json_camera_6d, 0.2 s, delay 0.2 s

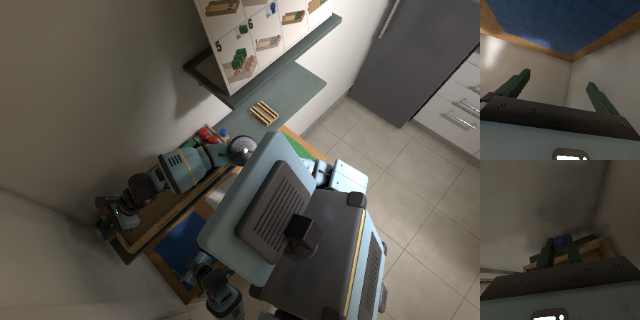R -415 224 839, -66 68 32, -57 -73 38, 23. L -224 386 1071, -67 -13 73, -54 77 -35, 110. Base. Camera 1978, -4 -44 -90
{"right": {"position": [-0.415, 0.224, 0.839], "rotation": [-0.495, -0.071, -0.866, -0.567, -0.729, 0.384], "gripper": 0.023}, "left": {"position": [-0.224, 0.386, 1.071], "rotation": [0.518, 0.625, 0.585, -0.536, 0.769, -0.347], "gripper": 0.110}, "base": [0.000, 0.000, 0.000]}

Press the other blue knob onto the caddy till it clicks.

{"right": {"position": [-0.411, 0.228, 0.843], "rotation": [-0.505, -0.062, -0.861, -0.565, -0.730, 0.385], "gripper": 0.000}, "left": {"position": [-0.224, 0.386, 1.071], "rotation": [0.518, 0.625, 0.584, -0.536, 0.769, -0.347], "gripper": 0.110}, "base": [0.000, 0.000, 0.000]}
